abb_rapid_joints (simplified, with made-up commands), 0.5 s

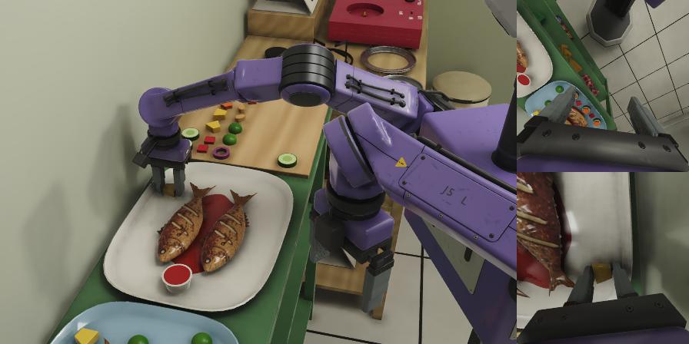R joints 123 -8 -38 76 61 -73 98, 574 -405 20, 0 0 -100, 89 -45 0, 36. L joints 155 41 62 111 -3 -114 119, 370 139 266, 0 0 -100, -37 93 0, 94. Torso joints 769. Base. Camera 589 638 844, -16 -78 -61, -98 21 0
T_ROB_R: MoveAbsJ [123.3,-7.7,-38.0,76.3,60.9,-72.9,97.7], v10, fine, tool0;
T_ROB_R: g_MoveTo 35.5;
T_ROB_L: MoveAbsJ [155.0,40.7,61.8,111.2,-3.4,-113.8,118.8], v10, fine, tool0;
T_ROB_L: g_MoveTo 94.0;
Set_torso [768.9];
Set_base [0.0,0.0,0.0];

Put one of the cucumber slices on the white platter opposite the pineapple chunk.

T_ROB_R: MoveAbsJ [125.5,-7.6,-38.4,76.1,60.4,-75.5,99.2], v20, fine, tool0;
T_ROB_R: g_MoveTo 36.3;
T_ROB_L: MoveAbsJ [155.1,40.8,61.8,111.3,-3.4,-113.8,118.8], v10, fine, tool0;
